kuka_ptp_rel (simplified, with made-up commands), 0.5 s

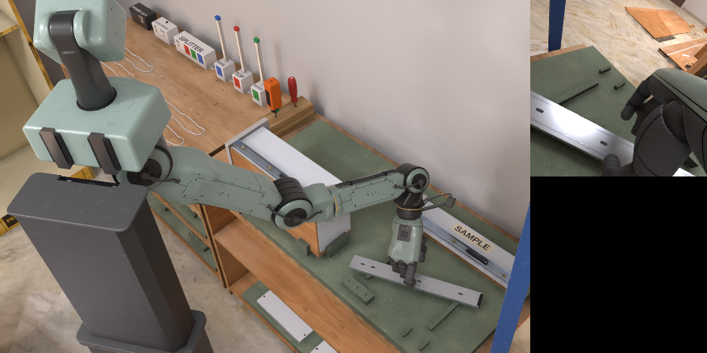R joints 53 38 45 -30 -103 139, 327 -532 848, 2 -18 -98, -98 19 -5, 35, tips 20 19 135, 20 93 136, 8 53 89, -14 49 79. Torso joints 734. Base. Camera -665 -580 2252, 64 28 -71, 27 -95 -13

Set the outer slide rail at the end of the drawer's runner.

GRIP(74.7)
SET_thumb({thumb_x 2.0, thumb_y -21.1, thumb_z 13.3})
SET_index({index_x 5.1, index_y 24.7, index_z 13.3})
SET_middle({middle_x -1.7, middle_y 30.0, middle_z 50.0})
